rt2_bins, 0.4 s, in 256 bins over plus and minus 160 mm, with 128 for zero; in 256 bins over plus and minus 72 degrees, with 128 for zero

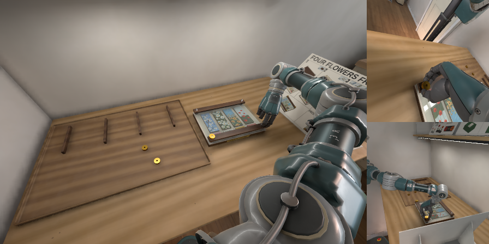R 248 -645 68, -1 0 -100, -40 91 0, 18, tips 14 29 124, 23 62 125, 5 61 125, -10 43 56, -22 42 51. Base. Head -38 46. Camera 115 -57 558, 55 -42 -72, -61 -79 0

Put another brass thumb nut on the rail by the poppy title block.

0 128 128 128 128 127 62 247 128 128 128 128 128 128 128 128 128 128 128 128 128 128 128 128 128 128 128 128
